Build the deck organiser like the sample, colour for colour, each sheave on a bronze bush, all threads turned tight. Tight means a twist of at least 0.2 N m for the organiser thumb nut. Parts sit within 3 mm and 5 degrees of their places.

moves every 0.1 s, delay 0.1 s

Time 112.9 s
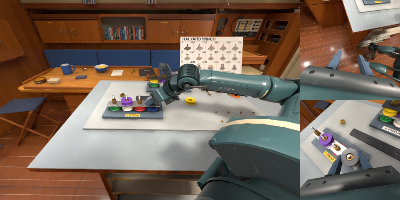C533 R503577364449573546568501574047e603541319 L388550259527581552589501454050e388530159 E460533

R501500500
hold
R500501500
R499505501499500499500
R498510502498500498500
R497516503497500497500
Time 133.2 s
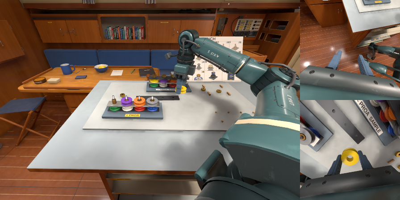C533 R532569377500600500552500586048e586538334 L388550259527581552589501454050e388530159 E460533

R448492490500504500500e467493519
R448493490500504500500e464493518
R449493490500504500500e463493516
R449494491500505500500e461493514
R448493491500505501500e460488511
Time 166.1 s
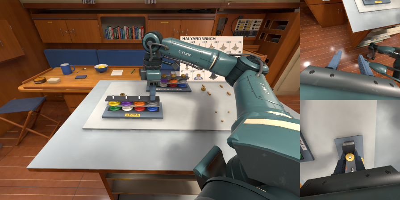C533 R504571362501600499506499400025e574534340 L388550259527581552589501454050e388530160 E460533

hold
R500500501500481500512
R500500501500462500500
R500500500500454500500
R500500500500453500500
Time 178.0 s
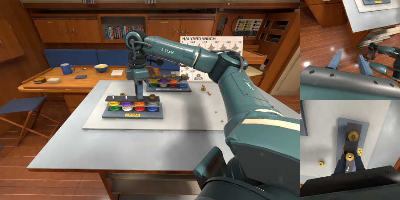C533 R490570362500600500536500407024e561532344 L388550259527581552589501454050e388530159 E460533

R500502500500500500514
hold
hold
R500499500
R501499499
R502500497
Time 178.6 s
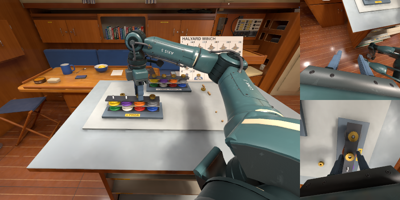C533 R490570362500600500536500407038e561532344 L388550259527581552589501454050e388530159 E460533

R504501495
R510501497
R515501500
R516501496
R514501488499500499500e514497495
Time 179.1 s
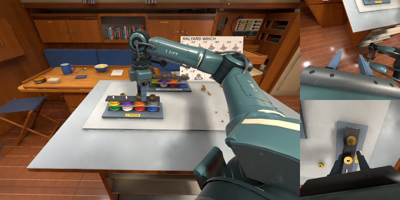C533 R494571361500600500536500407039e565533343 L388550259527581552589501454050e389530159 E460533

R508500482e510496496
R501500480e505499498
R492500485
R485500488
R480500492
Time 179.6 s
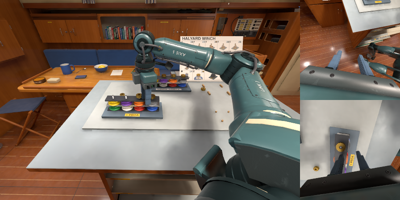C533 R496571354501600500535499406037e567532342 L388550259527581552589501454050e388530160 E460533

R480500497
R483500504
R486500512
R492500519
R499500521
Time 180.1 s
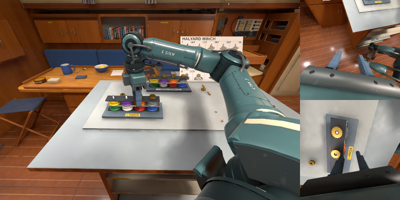C533 R489571353501600499536499407037e561531344 L388550259527581552589501454050e389530160 E460533

R509500518
R517500513
R521499508
R520499503
R517499496
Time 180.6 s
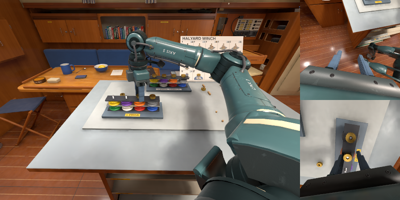C533 R493571361500600500536500407039e565532343 L388550259527581552589501454050e388530159 E460533

R514500488
R508499482
R501499481
R492500485
R485500488
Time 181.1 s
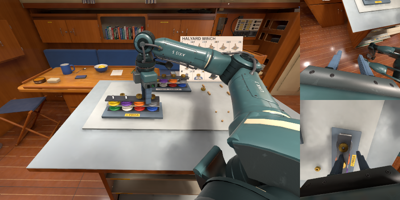C533 R498571355501600500535500406038e569533342 L388550259527581552589501454050e388530159 E460533

R480500492
R480499497
R483499504
R486499512
R492499519
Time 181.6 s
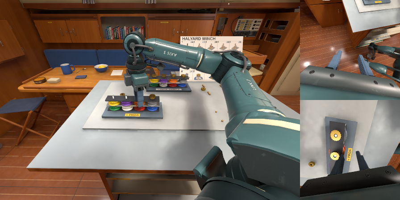C533 R489571352501600498536498407037e561532344 L388550259527581552589501454050e388530160 E460533

R499499521
R509499518
R516500514
R513500510
R504500508
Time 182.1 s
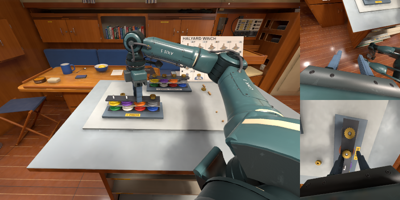C533 R490571360500600499536499407039e562532344 L388550259527581552589501454050e388530159 E460533

hold
R499500502
hold
hold
R500500500500479500500e502497499
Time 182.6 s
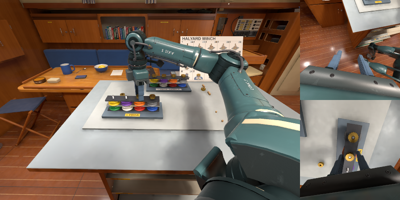C533 R491571362501600499536499407038e561532344 L388550259527581552589501454050e388530159 E460533

R499500500500458501500
R499500500501449501500
R500501500501448500500
R500500500500449499500
R500500500500449500500
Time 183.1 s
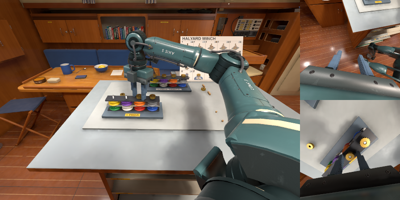C533 R490571362500600500591500459038e561533344 L388550259527581552589501454050e388530159 E460533

R500500500500448500500
R500500500500449500500
R499500500500449500500e499497500
R500500500501449500500
R500499500501449500500
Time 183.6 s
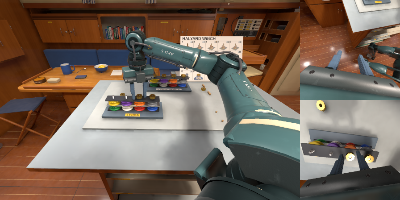C533 R490571362500600500586500551038e561533344 L388550259527581552589501454050e388530159 E460533

R500500500500449500500
R500500500500448500500
R500500500500448500500
R500500500500449500500
R500501500500449500500
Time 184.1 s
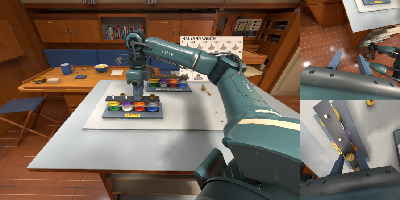C533 R490571362500600500517500599038e561534344 L388550259527581552589501454050e388530159 E460533

R500500500500449500500e500500500
R500500500500449500500
R500500500501449500500
R500500500501449500500
R501500500500449500500
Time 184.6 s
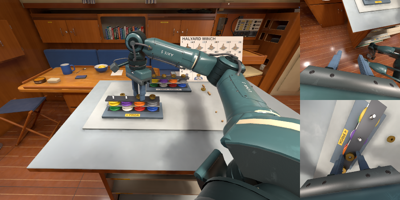C533 R490571362500600500430500571038e561535344 L388550259527581552589501454050e388530159 E460533

R500500500500449500500e499497500
R500500500500449500500
R500500500500449500500
R500500501500449500500
R500500500500456500462
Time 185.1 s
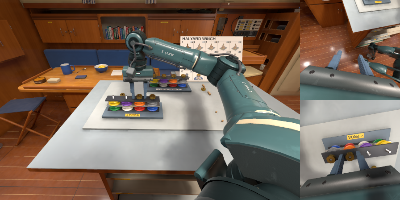C533 R490571362500600500401500484038e561535344 L388550259527581552589501454050e388530159 E460533

R500500500500491500500
R500500500500530500500
R500500500500550500500
R500500500500553500500
R500500500500553500500e499496500
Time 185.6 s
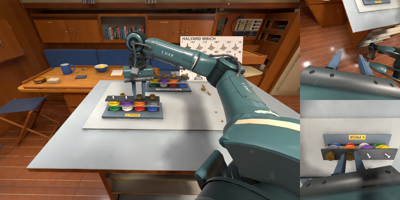C533 R490571362500600500401500488025e561536344 L388550259527581552589501454050e388530159 E460533

R500500500500553500500
R500500500500553500500
R500500500499553500500
R499500500499553500500
R499500500500553500500e499497500
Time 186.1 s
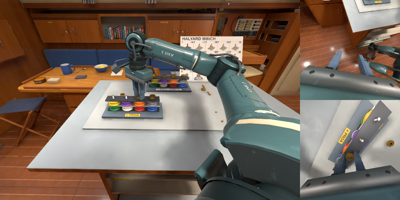C533 R490571362500600500435500576025e561535344 L388550259527581552589501454050e388530159 E460533

R499500500500553500500
R500500500500553500500
R500500500500553500500
R500500500500554501500e502496499
R500500500500554501500
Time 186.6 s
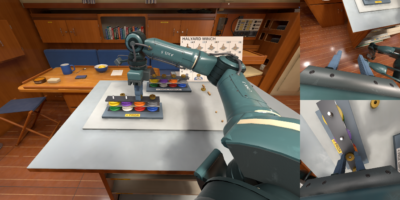C533 R490571362500600500537500593025e561534344 L388550259527581552589501454050e388530159 E460533

R500500500499554500500
R500500500499554500500
R500500500500554500500
R500500500500554500500
R500500500500554500500
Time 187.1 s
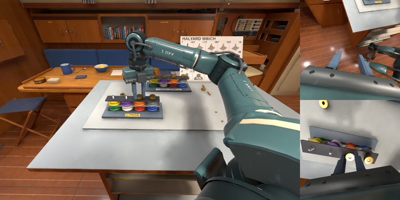C533 R490571362500600500595500531026e561534344 L388550259527581552589501454050e388530159 E460533

R500500500500554500500e501495499
R500500500500554500500
R500500500499554500500
R500500500499550500500
R500500500500533500500
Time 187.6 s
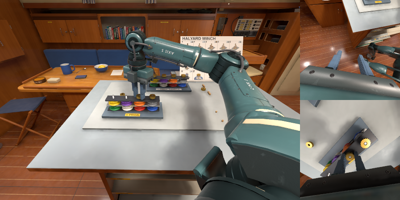C533 R490571362500600500578500438026e561532344 L388550259527581552589501454050e388530159 E460533

R500500500500513500500
hold
hold
R500500500500515500500
R500500500500529500500
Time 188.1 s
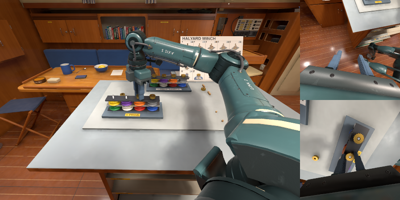C533 R490571362500600500555499417024e561532344 L388550259527581552589501454050e388530160 E460533

R500500500500535500500
R500500500500534500500
R500500500500522500500
hold
hold
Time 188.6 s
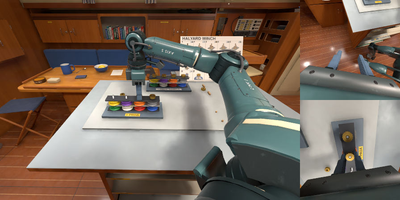C533 R490571362500600500509500400025e561532344 L388550259527581552589501454050e388530159 E460533

hold
R500500500500481500513
R500500500500462500500e500499500
R500500500500454500500
R500500500500454500500
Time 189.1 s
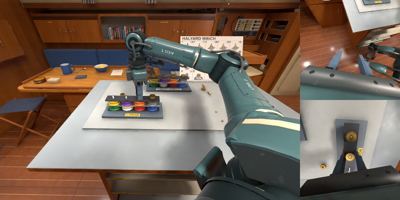C533 R490571362500600500535500406034e561532344 L388550259527581552589501454050e388530159 E460533

R500500500500454500500
R500500500501454500500
R500500500501454500500
R500500500500454500500e500500500
R500500500500454500500
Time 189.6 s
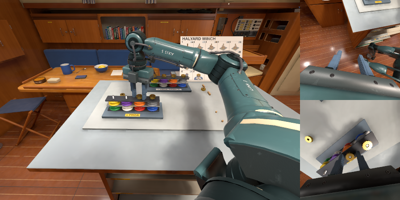C533 R490571362500600500596500474037e561533344 L388550259527581552589501454050e388530159 E460533

R500498500500457500500
R503485501500472500500
R507474504500487500500
R520480511500489500500
R532496518500484500500
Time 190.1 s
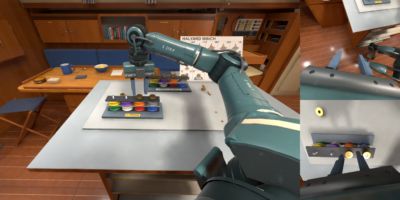C533 R493564363500600500596500528037e563532344 L388550259527581552589501454050e388530159 E460533

R539505521500482500500
R539507521500481500500
R539508521500481500500
R539509522500481500500e523503490
R539508521501481499500
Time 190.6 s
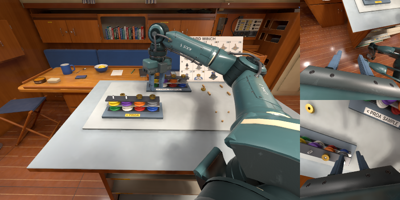C533 R511566374500600499583501555037e574535340 L388550259527581552589501454050e388530159 E460533

R539507521501481499500
R539508521500481500500
R539508522500481500500
R539508522500481500500
R538508521500481500500
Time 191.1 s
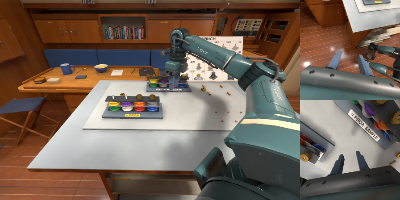C533 R534571387500600499556501583037e585537335 L388550259527581552589501454050e388530159 E460533

R538508521501480500500
R539507521501481500500
R539507521500481499500
R538508521500481499500
R538508522500481500500
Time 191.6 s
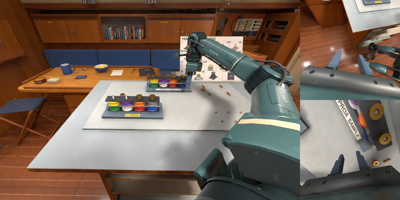C533 R553575397500600499528501596037e587538333 L388550259527581552589501454050e388530159 E460533

R539508522501481500500
R538508521501481500500
R535508520501482499500
R529510516500485499500
R521511511500489499500
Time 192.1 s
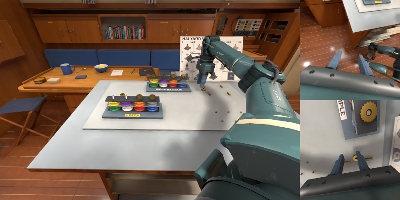C533 R573579409500600499494501600037e583538336 L388550259527581552589501454050e388530159 E460533

R511507506500494500500
hold
hold
R499500500501500499500
R500500500
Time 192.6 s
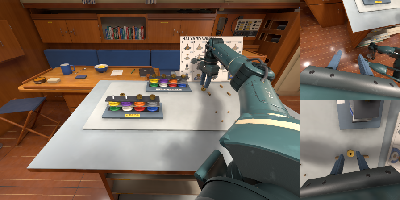C533 R579582412500600499483501599037e579538338 L388550259527581552589501454050e388530159 E460533

R500500500500500500500
hold
hold
R499505501
R499511501
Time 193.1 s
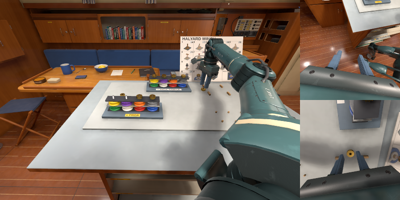C533 R579582412500600499483501599037e579538338 L388550259527581552589501454050e388530159 E460533

R499514500
R500513500
R500509500
R500505500
hold
